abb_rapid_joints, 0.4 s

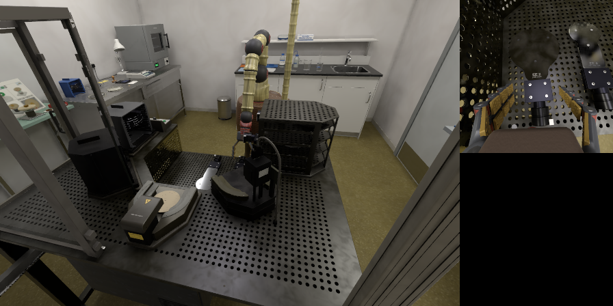R joints -13 -9 96 75 -6 -9 3, 496 118 80, 43 12 -89, 28 -96 1, 104. Torso joints 251. Base. Camera 1482 682 882, -69 -46 -55, -54 84 -4
MoveAbsJ [-13.5,-9.1,96.2,75.5,-6.2,-9.5,3.3], vmax, fine, tool0;
g_MoveTo 103.7;
Set_torso [251.3];
Set_base [0.0,0.0,0.0];

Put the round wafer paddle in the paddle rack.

MoveAbsJ [-11.8,-4.8,95.2,74.5,-14.0,-11.9,7.0], vmax, fine, tool0;
Set_base [0.0,0.1,0.0];
